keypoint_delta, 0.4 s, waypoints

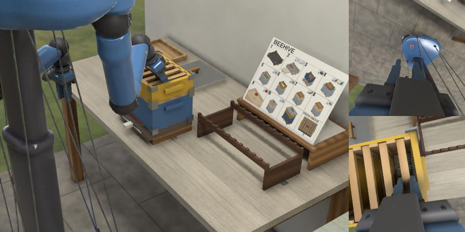R -35 1110 1981, 39 88 27, 57 0 -82, 19. L -427 1143 1895, 0 100 1, 76 1 -65, 32. Base. Camera 1381, 0 54 84, 100 -1 0

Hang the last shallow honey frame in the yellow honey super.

R501501500490501511506501486 L500500500 B500500500
